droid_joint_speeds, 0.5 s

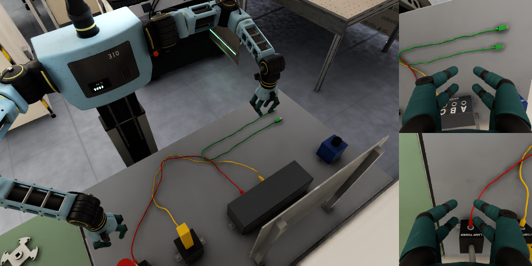R joints 89 49 -115 99 -95 64 141, 464 -230 130, 0 0 -100, 0 100 0, 27, tips 18 -22 131, 19 22 131, -19 22 131, -19 -22 131. L joints 111 99 -124 105 -97 77 86, 357 496 189, 0 0 -100, 21 98 0, 25, tips 19 21 131, 19 -21 131, -19 -21 131, -19 21 131. Torso joints 864. Base. Camera 845 -69 966, -54 28 -79, 53 84 -6

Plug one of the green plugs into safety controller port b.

[0.00, 0.00, 0.00, 0.00, 0.00, 0.00, 0.00, 0.75, 0.000, 0.000, 0.000, 0.000, 0.000, 0.000, 0.000, 0.000, 0.000, 0.000, 0.000, 0.000, -0.22, -0.11, -0.07, -0.37, 0.13, -0.32, 1.27, 0.77, 0.000, 0.000, 0.000, 0.000, 0.000, 0.000, 0.000, 0.000, 0.000, 0.000, 0.000, 0.000, 0.000, 0.000, 0.000, 0.000]
